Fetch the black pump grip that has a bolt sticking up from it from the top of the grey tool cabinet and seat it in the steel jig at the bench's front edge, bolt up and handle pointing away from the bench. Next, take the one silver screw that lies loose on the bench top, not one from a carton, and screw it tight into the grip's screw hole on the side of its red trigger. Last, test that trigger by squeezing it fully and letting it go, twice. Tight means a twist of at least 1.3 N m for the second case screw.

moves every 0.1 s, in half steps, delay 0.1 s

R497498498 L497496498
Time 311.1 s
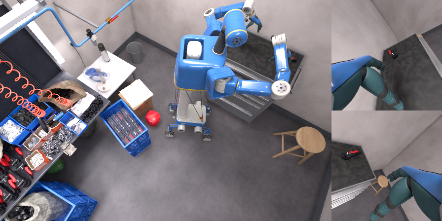C566 R702754462500600500599500489096t515488623i521606624m504606625e665725383 L681771559500600500401500511096t515512623i521394624m504394625e597767598

B502498502
B507492508
B514483517
B522474525
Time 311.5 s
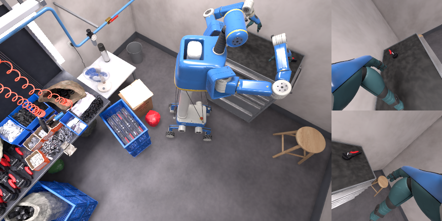C566 R703754463500600499600500491096t515488623i521606624m504606625e667725383 L680771559500600499400500509096t515512623i521394624m504394625e597767597

B529468532
B534462539
B539457544
B542453547
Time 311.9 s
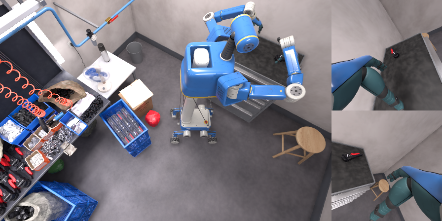C566 R717754458500600500600500503096t515488623i521606624m504606625e691725375 L682770552500600500400500497096t515512623i521394624m504394625e595766579

B545452550
B546451552
R501498503 L501500503 B544452550
B542454548
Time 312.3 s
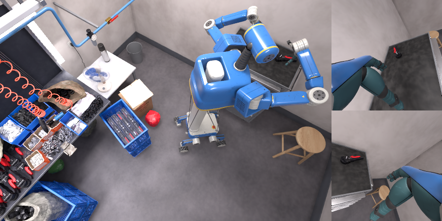C566 R734754457500600500598500518096t515488623i521606624m504606625e721725372 L686770544500600500402500482096t515512623i521394624m504394625e594767558

B539458543
B535462539
B529467533
B522474526
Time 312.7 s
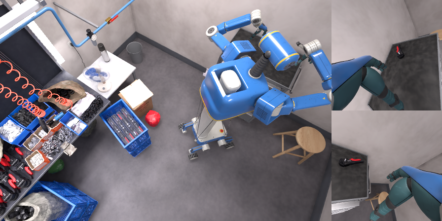C566 R747754458499600500596501528096t515488623i521606624m504606625e740724372 L690770539500600500404500471096t515512623i521394624m504394625e596767545

B515482518
B508491510
hold
hold
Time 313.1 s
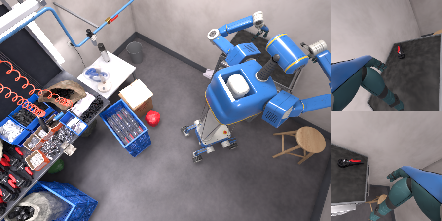C566 R752755458499600500594501533096t515488623i521606624m504606625e751724373 L691770537500600500406500467096t515512623i521394624m504394625e598767537

hold
hold
hold
hold
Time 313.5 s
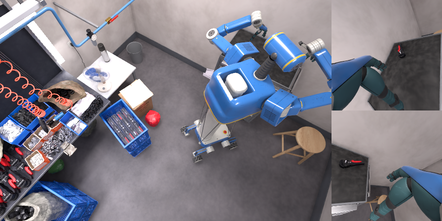C566 R751754461500600499594500533096t515488623i521606624m504606625e751724373 L689771539500600499406500467096t515512623i521394624m504394625e598767537

hold
hold
hold
hold
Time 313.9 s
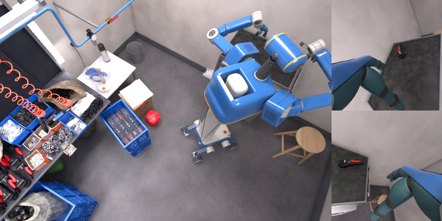C566 R751754459500600500594500533096t515488623i521606624m504606625e751725373 L690770538500600500406500467096t515512623i521394624m504394625e598767537

L536506498500486500500t500495501i500505501m500506500
R499498497 L576514494500472500500t500489501i500512501m500512500
L596518491500466500500t500488501i500514501m500512500
L593518492500468500500t500488500i500511500m500512500
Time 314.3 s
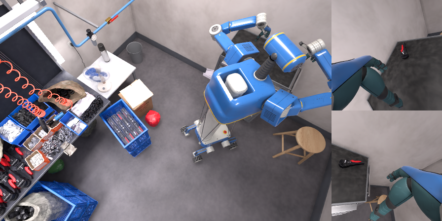C566 R751754460500600500594500533096t515488623i521606624m504606625e751725373 L703773538499600499412499453083t515502624i521406626m504404625e605754542

L567512493501476498500t500496500i500501500m500501500
L541506494501484498500t500486501i500507501m500505500
L526504495501488498500t500495500i500502500m500501500
L526504495501490498500t500487500i500508500m500505500e526426495
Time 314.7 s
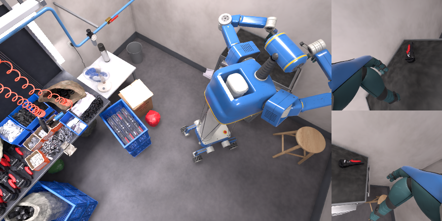C566 R752755460500600500594500533096t515488623i521606624m504606625e751725373 L713776537499600500419499442068t515493625i521411626m504409625e612740544

L523502500499488497500t500504499i500499499m500502500e527454497
L526502504499488497500e536526514
L542510499500484500500e572600531
L568522496500476500500e614624530
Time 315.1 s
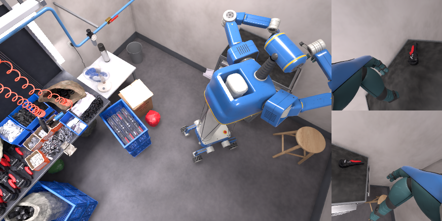C566 R751754459500600500594500533096t515488623i521606624m504606625e751724373 L719777537500600500424500435066t515493624i521412625m504412625e618732544

L586528493500470500500
L593532492500468500500
L592534489503468499500
L589536487503468499500
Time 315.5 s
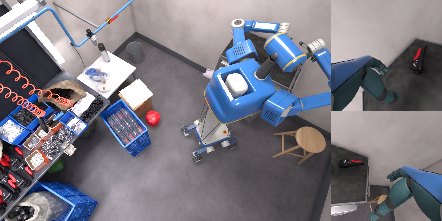C566 R751755460500600500594500533096t515488623i521606624m504606625e751725373 L737784537499600499440499420068t515495624i521412625m504412625e643754548

L588540489503466499500
L587546494501466498500
L588550496501466498500
L587550498501468498500
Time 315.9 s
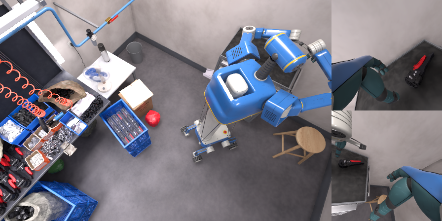C566 R751754459500600500594500533096t515488623i521606624m504606625e751725373 L757794535500600499462499408068t515495624i521412625m504412625e667763540

L588552496501468498500
L588552496501468498500
L568538496501474498500
L532518498
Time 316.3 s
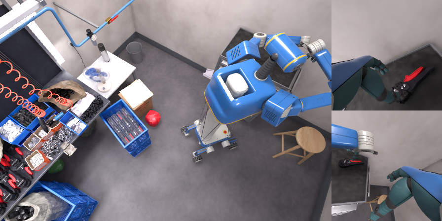C566 R751754460500600500594500533096t515488623i521606624m504606625e751724373 L775805534499600500484499401068t515495624i521412625m504412625e687767527

hold
hold
hold
hold
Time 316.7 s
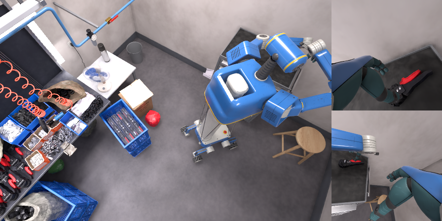C566 R751754459500600500594500533096t515488623i521606624m504606625e751724373 L778806534500600500487500401068t515495624i521412625m504412625e692768523

hold
hold
hold
L499494495
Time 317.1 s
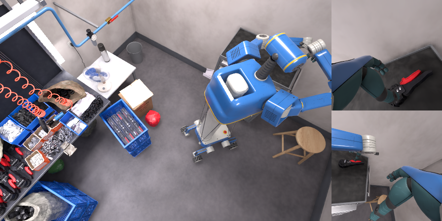C566 R751754460500600500594500533096t515488623i521606624m504606625e751724373 L778807534500600500487500401068t515495624i521412625m504412625e691768523

hold
hold
hold
L503524495
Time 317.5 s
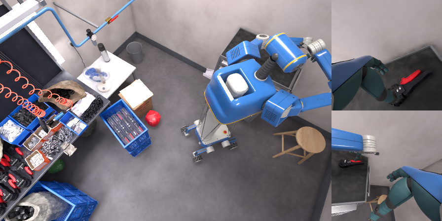C566 R751754460500600500594500533096t515488623i521606624m504606625e751724373 L778806534500600500487500401068t515495624i521412625m504412625e692768523

L508550495500502500500e504514489
L509562493500504500500
L508556495
L505554496
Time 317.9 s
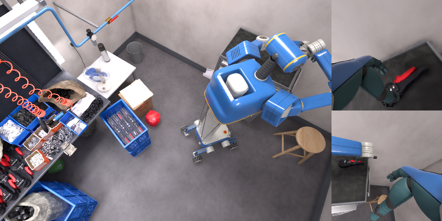C566 R751754460500600500594500533096t515488623i521606624m504606625e751724373 L780817533500600500485500401068t515495624i521412625m504412625e692770522

L502548497
L499546497
L497540498
L498522496
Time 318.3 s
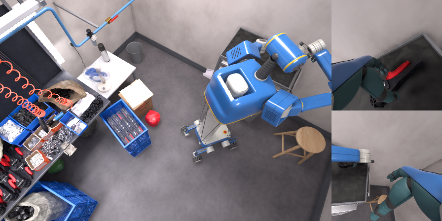C566 R751754460500600500594500533096t515488623i521606624m504606625e751724373 L780828533500600500485500401068t515495624i521412625m504412625e692775519

L497506498
hold
Lt500494500i500506500m500505500
hold
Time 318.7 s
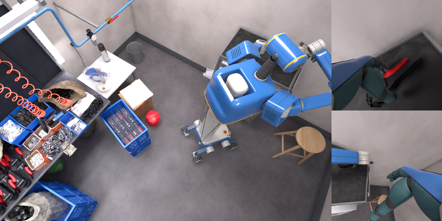C566 R751754460500600500594500533096t515488623i521606624m504606625e751724373 L780830533500600500485500401068t515495624i521412625m504412625e692777518

Lt500494500i500506500m500505500
L499496497t500495500i500499500m500505500
Lt500495500m500505500
Lm500505500
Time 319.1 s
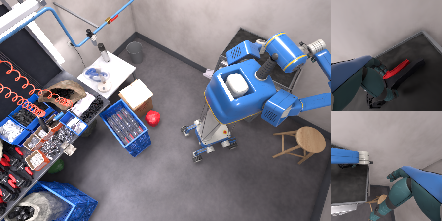C566 R751754460500600500594500533096t515488623i521606624m504606625e751724373 L780830533500600500485500401054t515487624i521416625m504419625e692777518

Lt500496500m500505500
Lt500496500m500505500
Lm500505500
Lt500497500i500504500m500502499
Lt501486498i500511500m500505499
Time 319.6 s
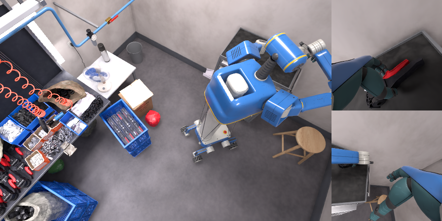C566 R751754460500600500594500533096t515488623i521606624m504606625e751724373 L780830533500600500485500401050t515484624i521415625m504424626e692777518

Lt502475494i499518498m500508497
Lt502472493i499517498m500510497
Lt502471493i499519497m500511497
hold
Lm501511497
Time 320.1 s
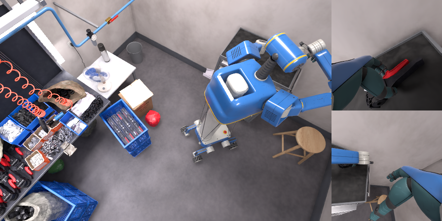C566 R751754460500600500594500533096t515488623i521606624m504606625e751724373 L780830533500600500485500401045t516482624i521418625m504425625e692777518

hold
hold
hold
hold
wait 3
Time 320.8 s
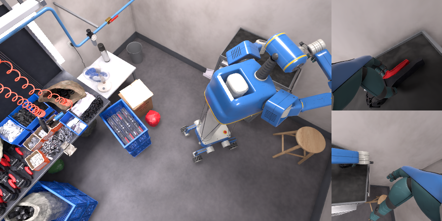C566 R751754460500600500594500533096t515488623i521606624m504606625e751724373 L780830533500600500485500401045t516482624i521418625m504425625e692777518

hold
L497494498
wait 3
L498468496
L498440496
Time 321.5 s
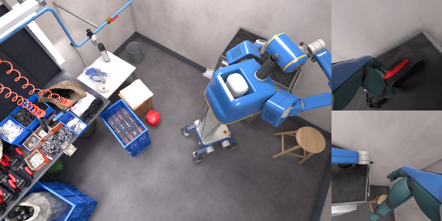C566 R751754460500600500594500533096t515488623i521606624m504606625e751724373 L780830533500600500485500401045t516482624i521418625m504425625e692777518

L496428495
L492436493500502500500
L487446490502510501500e492478518
L481456484502518501500e483482525
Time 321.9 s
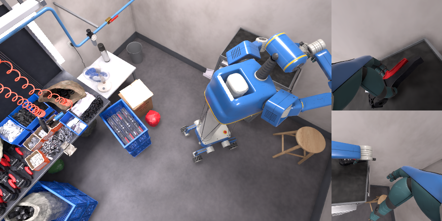C566 R751754460500600500594500533096t515488623i521606624m504606625e751724373 L780818533501600500485500401045t516482624i521419625m504425625e692773521

L473466479500526500500
L466474475499534502500
L461480472499536502500t501471492m500511497
L460486469500536500500
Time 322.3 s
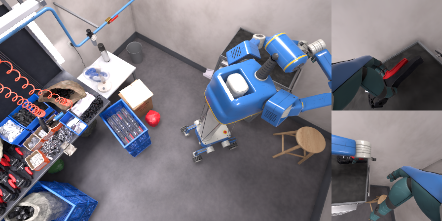C566 R751754460500600500594500533096t515488623i521606624m504606625e751724373 L775811529500600500467500406045t516482624i521419625m504425625e685771528

L460488469500536500500
L460488469500536500500
L460488469499536502500
L460488469501536503500
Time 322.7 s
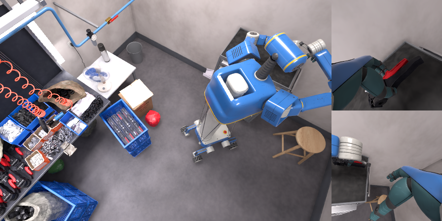C566 R751754460500600500594500533096t515488623i521606624m504606625e751724373 L767810524501600500443500418045t515482624i521419625m504425625e674771535

L460488469500538500500
L460488469500536500500e456484523
L460488469500536500500
L463488469500536500500
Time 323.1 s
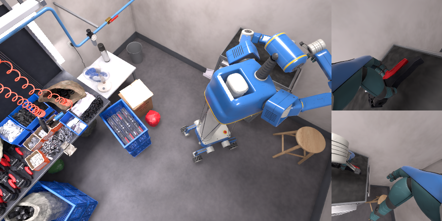C566 R751754460500600500594500533096t515488623i521606624m504606625e751724373 L757808517501600500421500438045t515482624i521418625m504425625e662768541

L463488469499536502500
L462488470501536503500
L462488470502536501500
L462488470500536500500
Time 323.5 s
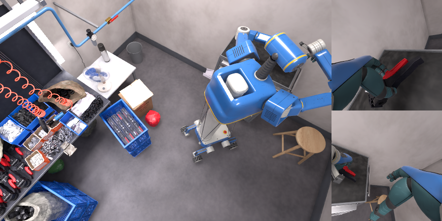C566 R751754460500600500594500533096t515488623i521606624m504606625e751724373 L751807512500600500409500459045t515482624i521418625m504425625e655766544

L460486469500536500500
L460488469500536500500
L462488470500536500500
L462488470500536500500
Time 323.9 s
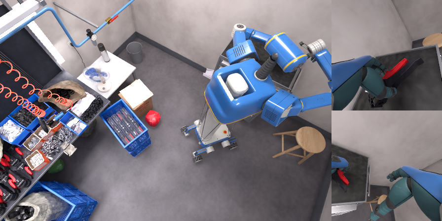C566 R751754460500600500594500533096t515488623i521606624m504606625e751724373 L742805506500600500401500485045t515482624i521419625m504425625e646762546

L462488470500536500500
L460488469500536500500
L462488470500536500500
L463490471500534500500
